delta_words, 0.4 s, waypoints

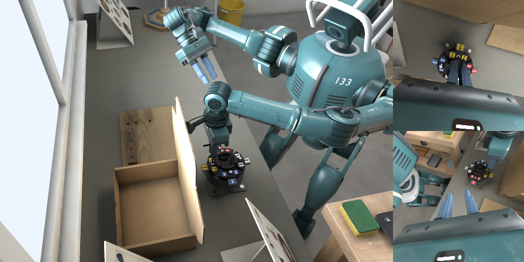R 52 601 832, 52 70 -48, -68 0 -74, 28. L 63 719 625, 0 100 -1, -24 1 97, 5. Base. Camera 878, 1 71 70, 100 -2 0

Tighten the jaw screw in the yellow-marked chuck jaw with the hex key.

R right 0 L left 1 up 10 away 1 ccw 7 close 5
